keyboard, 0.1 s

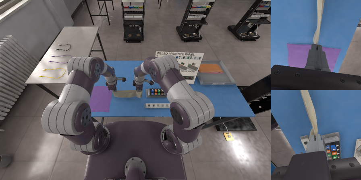R 30 699 423, 1 100 0, 6 0 100, 2. L -167 700 423, 0 100 1, -7 1 -100, 2. Base. Camera 849, 0 85 52, 100 0 0

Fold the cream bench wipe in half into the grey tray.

R> a1 r11 x1 L> r11 x1
